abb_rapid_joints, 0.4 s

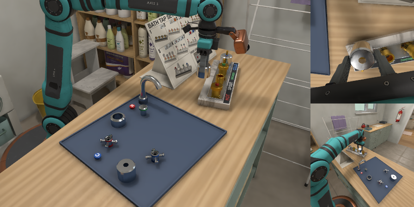R joints 9 8 87 0 85 10, 733 -104 146, -1 -1 -100, 32 95 -1, 53. Base. Camera 567 -1078 652, -2 82 -58, 100 2 -1
MoveAbsJ [8.6,8.1,86.6,-0.4,85.5,10.2], vmax, fine, tool0;
g_MoveTo 53.2;
Set_base [0.0,0.0,0.0];

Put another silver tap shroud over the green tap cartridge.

MoveAbsJ [-0.3,15.6,73.8,-0.1,90.5,19.1], vmax, fine, tool0;
g_MoveTo 43.2;
